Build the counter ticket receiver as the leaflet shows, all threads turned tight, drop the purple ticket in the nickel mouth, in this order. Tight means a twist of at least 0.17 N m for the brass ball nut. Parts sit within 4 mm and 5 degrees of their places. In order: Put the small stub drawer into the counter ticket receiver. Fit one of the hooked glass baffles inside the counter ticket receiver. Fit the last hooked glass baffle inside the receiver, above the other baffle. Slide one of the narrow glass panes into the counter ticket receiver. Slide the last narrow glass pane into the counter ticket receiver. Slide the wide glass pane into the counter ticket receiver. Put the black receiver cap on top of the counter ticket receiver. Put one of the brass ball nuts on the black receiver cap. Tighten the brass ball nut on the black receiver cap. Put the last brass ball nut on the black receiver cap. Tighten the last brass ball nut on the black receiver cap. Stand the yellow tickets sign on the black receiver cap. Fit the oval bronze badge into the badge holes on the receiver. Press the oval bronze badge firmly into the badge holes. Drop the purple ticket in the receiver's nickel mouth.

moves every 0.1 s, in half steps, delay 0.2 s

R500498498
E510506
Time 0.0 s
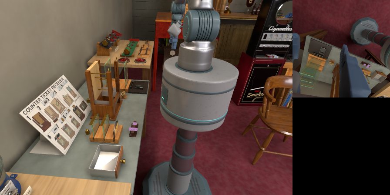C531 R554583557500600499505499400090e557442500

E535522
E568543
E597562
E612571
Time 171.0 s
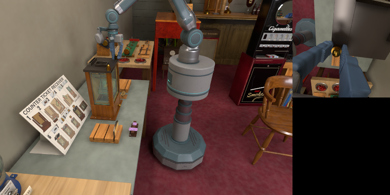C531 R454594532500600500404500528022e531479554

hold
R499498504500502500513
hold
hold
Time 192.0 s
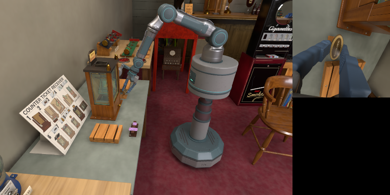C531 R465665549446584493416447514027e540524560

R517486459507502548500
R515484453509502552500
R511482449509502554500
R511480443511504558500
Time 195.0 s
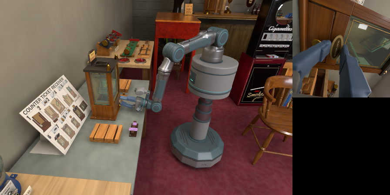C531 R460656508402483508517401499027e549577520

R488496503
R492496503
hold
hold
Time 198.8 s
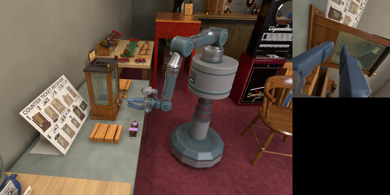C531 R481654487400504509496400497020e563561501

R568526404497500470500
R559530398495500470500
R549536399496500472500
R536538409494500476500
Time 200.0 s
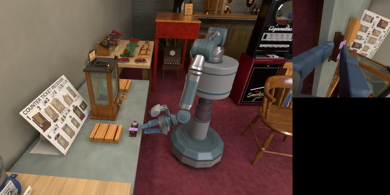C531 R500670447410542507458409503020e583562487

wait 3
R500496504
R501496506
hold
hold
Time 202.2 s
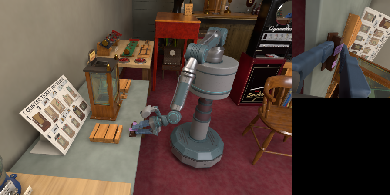C531 R487673449409542508458409503020e577569491

hold
hold
hold
R502486502
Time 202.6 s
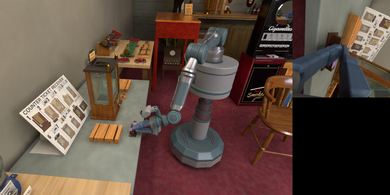C531 R487673449409542508458409503001e577569491

R506466501
R508452503498500498500
R506448505496496496500
R499444512493492491500
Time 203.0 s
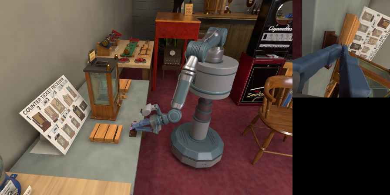C531 R488668449410542507458409503001e577562491

R491432521489486483500
R486416535485484479500
R481406546483482474500
R480402554482480472500
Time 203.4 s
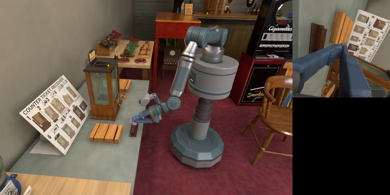C531 R486651454416553493446416506001e573540497

R478400557483480473500
R478400557484482473500
R478398554485484474500
R482410550489486476500
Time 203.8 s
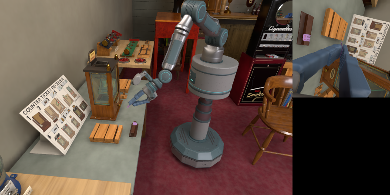C531 R482633464428565476432427507001e568512516

R486432540495490481500
R489448531496494485500
R492450525496494489500
R490442533498494487500
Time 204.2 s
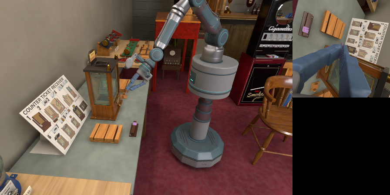C531 R478618472441573467421439505001e569499530

R483424550504498480500
R477408561508502477500
R470404570516506478500
R464408565521510481500
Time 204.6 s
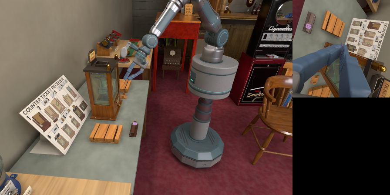C531 R474600483453583469413451503001e571491540

R454412561524512483500
R445422555523514486500
R435438542521514491500
R431456528516512497500
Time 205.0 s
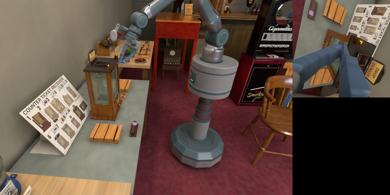C531 R465584495461591486408460503001e570490544

R432472518512510498500
R438482513510508500500
R450492508508506500500
R464498506508506502500
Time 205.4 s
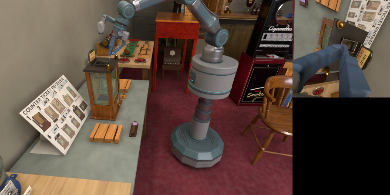C531 R448577499463593499407463506001e559502541

R478502505
R490502503502502500500
R498500504
hold
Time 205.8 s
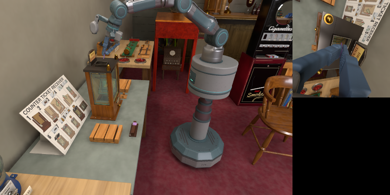C531 R444578500463593503407463508001e554510539

hold
R502498502
hold
R500504502
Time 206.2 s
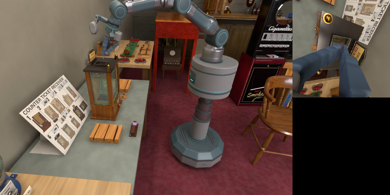C531 R444578500463593503408463508001e554510539

R496516504
R492528505500502500500
R488534505
R488534505
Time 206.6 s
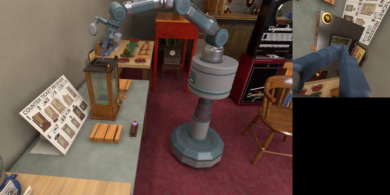C531 R442582500463593503408463508001e552513539

R492528505
R496518504500500500500
hold
hold
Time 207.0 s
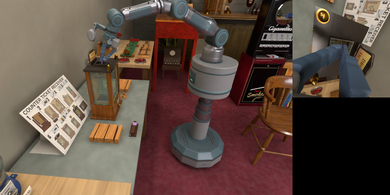C531 R440589501463593504408463508001e550517538

R502496502500500500500
hold
hold
R504496504
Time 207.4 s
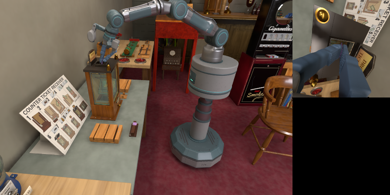C531 R439589501463593504407463508001e550518538

R504496504500500500517
hold
hold
hold
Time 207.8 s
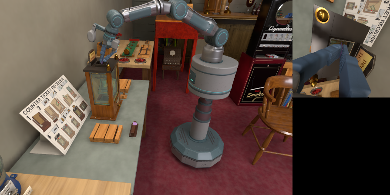C531 R439589501463593504407463508013e550518538

R506488501
R514468501
R522446500
R530428501
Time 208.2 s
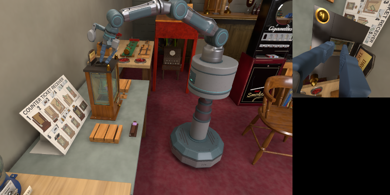C531 R441585500463593504407463508018e551516538

R532426501
R526438502
R516460501
R508482501
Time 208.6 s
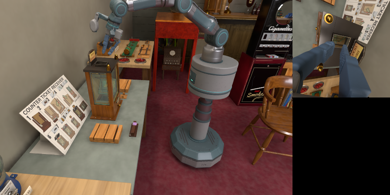C531 R446571500463593504408463508018e556508539

hold
R504496504
hold
hold
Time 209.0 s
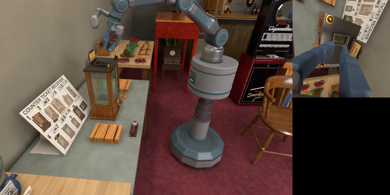C531 R447570500463593504407463508018e556507539

hold
hold
hold
hold
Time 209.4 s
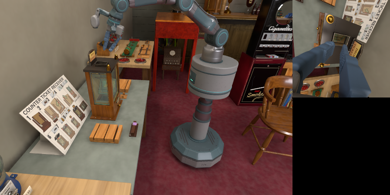C531 R447570500463593504407463508018e556507539

hold
hold
hold
hold
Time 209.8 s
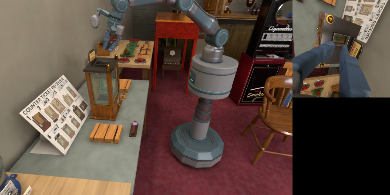C531 R447570500463593504407463508018e556507539

done
